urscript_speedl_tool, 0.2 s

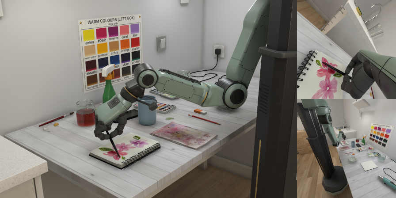R -154 496 1098, -17 94 30, -88 0 -48, 0, tips 22 43 128, 25 64 131, 8 53 82, -14 49 73. Base. Camera 557, -1 31 95, 100 2 0

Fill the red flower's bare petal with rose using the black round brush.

speedl(in_tool([-0.038, -0.039, 0.015, 0.00, 0.00, 0.00]), a=5)
rq_move(255)
set_thumb([0.000, 0.000, 0.000])
set_index([0.000, 0.000, 0.000])
set_middle([0.000, 0.000, 0.000])
set_ring([0.000, 0.000, 0.000])
set_base([0.000, 0.000, 0.00])
